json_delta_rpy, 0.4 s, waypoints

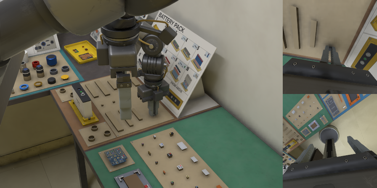R 372 -107 458, 0 0 -100, 0 -100 0, 110. L 501 426 18, 0 0 -100, 93 36 0, 9. Base. Camera 350 -723 868, 8 83 -55, 99 -10 -1

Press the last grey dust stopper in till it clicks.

{"right": {"position": {"x": 0.0, "y": -0.1, "z": 0.0}}, "left": {"position": {"x": -3.9, "y": 0.8, "z": 8.1}, "grip": 0.00}}
